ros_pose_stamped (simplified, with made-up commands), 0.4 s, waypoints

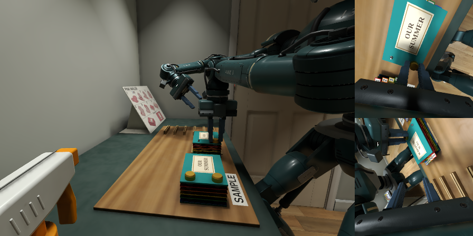R 382 -283 812, -51 59 -62, 47 -41 -78, 42. L 371 -84 717, 0 0 -100, -98 18 0, 21. Base. Camera 578 390 887, -17 -96 -21, -98 17 0
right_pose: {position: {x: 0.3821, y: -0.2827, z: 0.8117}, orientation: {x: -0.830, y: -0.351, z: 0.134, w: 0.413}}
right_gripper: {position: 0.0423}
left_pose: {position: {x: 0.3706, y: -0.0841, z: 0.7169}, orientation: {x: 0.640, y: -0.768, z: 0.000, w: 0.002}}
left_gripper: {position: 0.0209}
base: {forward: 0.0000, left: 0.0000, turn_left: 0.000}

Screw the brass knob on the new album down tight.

right_pose: {position: {x: 0.3821, y: -0.2825, z: 0.8118}, orientation: {x: -0.830, y: -0.351, z: 0.134, w: 0.414}}
left_pose: {position: {x: 0.3716, y: -0.0842, z: 0.7168}, orientation: {x: 0.556, y: -0.831, z: 0.000, w: 0.002}}
left_gripper: {position: 0.0114}
